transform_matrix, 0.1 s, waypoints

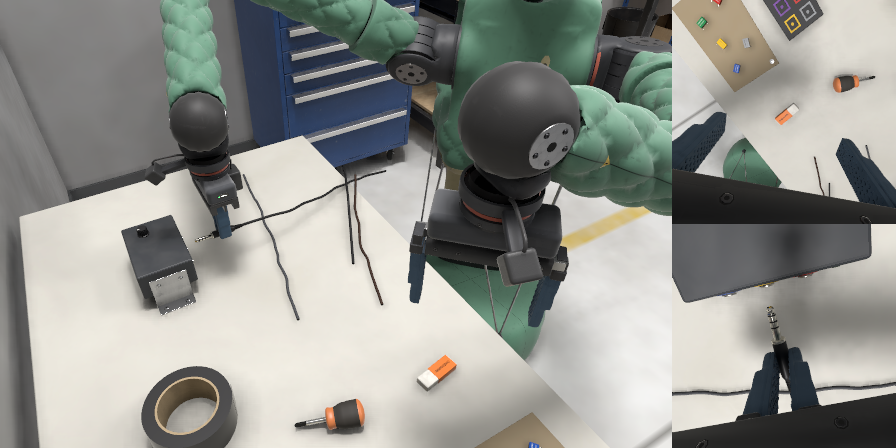R 702 -478 68, 0 1 -100, -71 -71 -1, 11. L 916 -53 241, 0 0 -100, 0 -100 0, 110. Camera 1286 -86 640, -73 -23 -65, -28 96 -2
right matrix: 0.708 -0.707 0.003 0.702 -0.707 -0.708 0.006 -0.478 -0.002 -0.006 -1.000 0.068; gripper: 0.011
left matrix: 1.000 0.000 -0.002 0.916 0.000 -1.000 0.003 -0.053 -0.002 -0.003 -1.000 0.241; gripper: 0.110

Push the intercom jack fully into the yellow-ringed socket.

right matrix: 0.707 -0.707 0.003 0.702 -0.707 -0.707 0.006 -0.477 -0.002 -0.007 -1.000 0.068; gripper: 0.000
left matrix: 1.000 0.001 -0.001 0.916 0.001 -1.000 0.001 -0.052 -0.001 -0.001 -1.000 0.241
